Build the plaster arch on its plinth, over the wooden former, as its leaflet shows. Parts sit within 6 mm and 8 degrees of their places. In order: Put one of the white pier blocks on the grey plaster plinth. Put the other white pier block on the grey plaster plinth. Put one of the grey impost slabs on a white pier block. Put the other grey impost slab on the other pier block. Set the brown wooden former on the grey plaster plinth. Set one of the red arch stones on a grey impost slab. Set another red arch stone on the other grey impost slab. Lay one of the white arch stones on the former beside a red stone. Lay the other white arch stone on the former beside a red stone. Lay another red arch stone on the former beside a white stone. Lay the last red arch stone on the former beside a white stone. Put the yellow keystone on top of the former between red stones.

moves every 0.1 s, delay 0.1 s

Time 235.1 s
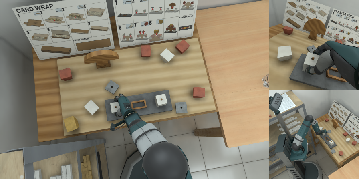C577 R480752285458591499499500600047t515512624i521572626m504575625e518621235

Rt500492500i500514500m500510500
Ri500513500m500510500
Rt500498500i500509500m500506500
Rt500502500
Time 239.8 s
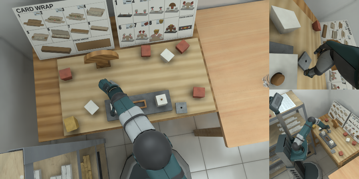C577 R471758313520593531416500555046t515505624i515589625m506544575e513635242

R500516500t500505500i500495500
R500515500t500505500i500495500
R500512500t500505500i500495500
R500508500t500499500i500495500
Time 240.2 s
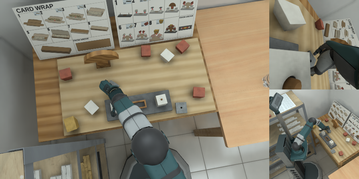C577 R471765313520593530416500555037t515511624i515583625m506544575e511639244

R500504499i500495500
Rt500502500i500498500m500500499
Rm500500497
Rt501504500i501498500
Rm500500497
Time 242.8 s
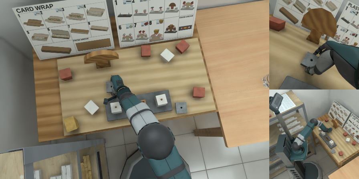C577 R472766314467595498493500600035t516512624i515581626m506544570e515641247

R501499500t500517498i501484498m500500497
R501487498m500500497
R502471495t500517498i502484498m500500497
R504457485500499500500
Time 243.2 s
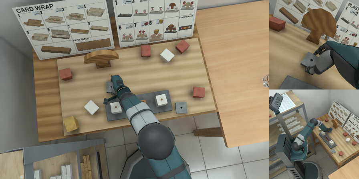C577 R472764313467595498493500600034t516513624i514579625m506544566e516639246

R507450474500498499500m500501498
R509452465501497499500
R510460458500497499500
R511475453500497499500
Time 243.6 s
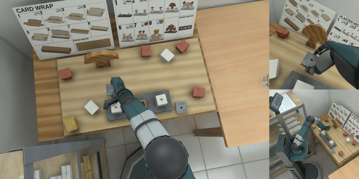C577 R476743302468595498490499600034t516513624i515580625m506545563e521616233

R510490454500497500500
R507503466
R503508479499498499500
R501507490
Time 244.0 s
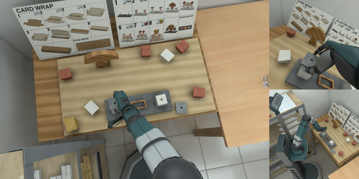C577 R480739286468595498487498599034t516513624i515580625m506545563e523611228

hold
hold
hold
R499502500
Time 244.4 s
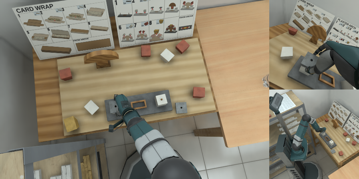C577 R480741284469595497486499599034t516513624i515580625m506545563e522611228

R499505500
R499507500
R500507500
R500506500
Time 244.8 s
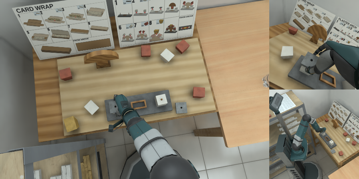C577 R480742284469595496486499599034t516513624i515580625m506545563e521612229

R500506500
hold
hold
hold
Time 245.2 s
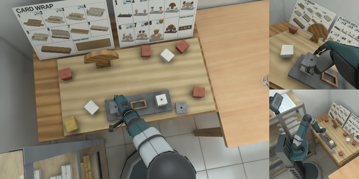C577 R480745284469595496486499599034t516513624i515580625m506545563e520614230

Rt501513499i501487499
Rt500504500i500496500
Rt500499500i500501500
Rt500497500i500503500
Rt500495500i500505500
Rt500493500i500507500m500499505
Rt500495500m500500506
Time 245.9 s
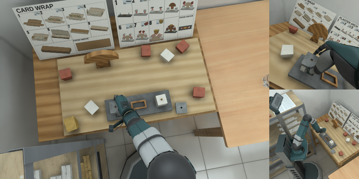C577 R480745284469595496486499599040t515509625i515584626m506545563e520614230

Ri500503500m500500506
Rm500500506
Rm500499505
hold
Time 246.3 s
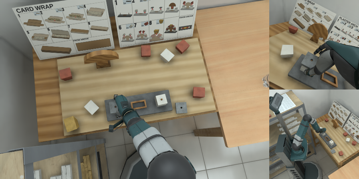C577 R480745284469595496486499599046t516505625i515588626m506544571e520614230

Rm500500502
hold
R502498500t499497500i500503500
R509488500502501500500
R519479499506502501500
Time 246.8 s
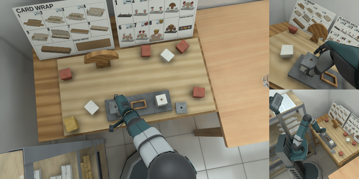C577 R481744284469595497486499599048t515504625i515590626m506544574e521614230

R535481498515503503500t500499500
R547489498524503504500
R551496498529503503500
R552501497531504500500
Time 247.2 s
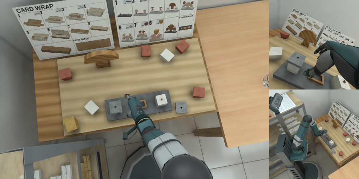C577 R496737284465591522490473596050t515502625i515591626m506544574e527610229

R554505497530505496500
R555508498525507492500
R557511500516508487500
R557514501505509483500
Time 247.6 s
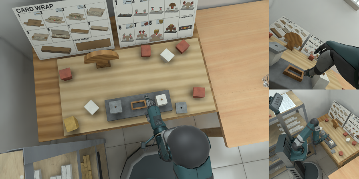C577 R518738285475578557493440580050t515502625i515591626m506544574e532625245

R554516503493508482500
R551517504482507482500
R548517505475506484500
R547517505471505487500
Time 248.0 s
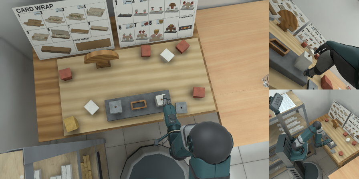C577 R544747286504591542487459590050t515502625i515591626m506544574e549622245

R545517505471504490500
R542517504473503493500
R532518503480503496500
R521517502489502498500
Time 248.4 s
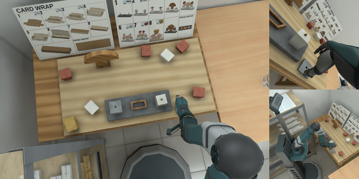C577 R559754287515598509488493599050t515502625i515591626m506544574e556616240

R511511500495501499500
hold
hold
R501500500
